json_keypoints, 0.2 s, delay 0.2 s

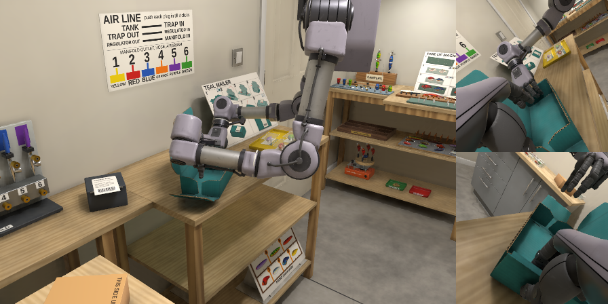R 391 -93 37, 0 2 -100, 3 100 2, 3, tips 16 33 124, 21 51 125, 5 51 124, -12 43 55, -28 40 51. L 380 143 139, 3 -23 -97, -6 97 -23, 96, tips 15 9 124, 26 -103 125, 5 -106 125, -11 -40 66, -27 -38 60. Base. Camera 50 1217 638, 21 -90 -38, -97 -23 0
{"right": {"points": [390.4, -95.1, 156.9, 390.4, -104.6, 36.8, 391.2, -81.4, 37.2], "thumb": [15.6, 32.7, 123.6], "index": [20.7, 50.6, 124.6], "middle": [5.0, 51.1, 123.7], "ring": [-11.8, 43.2, 54.7], "little": [-27.7, 40.2, 51.2]}, "left": {"points": [376.3, 170.6, 255.4, 376.1, 199.2, 125.2, 383.3, 86.6, 152.2], "thumb": [14.9, 9.2, 123.7], "index": [25.7, -103.3, 124.9], "middle": [5.0, -106.1, 125.1], "ring": [-11.3, -39.9, 65.8], "little": [-27.0, -37.5, 59.5]}, "base": [0.0, 0.0, 0.000]}

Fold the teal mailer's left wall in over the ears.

{"right": {"points": [390.3, -94.4, 148.0, 389.7, -102.6, 27.9, 390.5, -82.3, 28.2], "thumb": [19.1, 65.2, 108.8], "index": [19.7, 34.9, 116.8], "middle": [5.0, 37.5, 116.0], "ring": [-11.7, 43.2, 56.3], "little": [-27.5, 40.3, 51.1]}, "left": {"points": [382.7, 279.2, 220.4, 383.2, 275.7, 92.7, 391.3, 194.6, 125.1], "thumb": [15.0, -6.8, 124.3], "index": [24.0, -86.5, 125.5], "middle": [5.0, -89.7, 125.1], "ring": [-11.5, -40.1, 65.8], "little": [-27.1, -37.6, 58.9]}, "base": [0.1, -0.1, 0.000]}
